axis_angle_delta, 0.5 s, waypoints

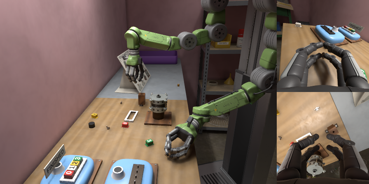R 530 -237 175, 0 0 -100, -80 -60 0, 19, tips 19 -17 146, 18 18 146, -18 18 147, -18 -18 147. L 507 281 43, 80 55 -24, 60 -77 23, 0, tips 18 7 146, 18 -6 146, -18 -10 147, -18 10 146. Base. Camera 768 906 563, -20 -91 -37, -97 23 -4

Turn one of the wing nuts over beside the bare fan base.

right position: 0.0 0.0 0.0; rotation: -0.89 0.45 -0.01 0.1; gripper: 1.9; thumb: 0.0 0.0 0.0; index: 0.0 0.1 0.0; middle: 0.0 0.0 0.0; ring: 0.0 0.0 0.0
left position: 0.1 0.0 -0.8; rotation: 0.88 0.48 0.00 1.3; thumb: 0.0 -0.2 -0.1; index: 0.0 0.3 -0.1; middle: 0.0 0.6 -0.2; ring: 0.0 -0.5 -0.2
base: 0.0 0.0 0.0
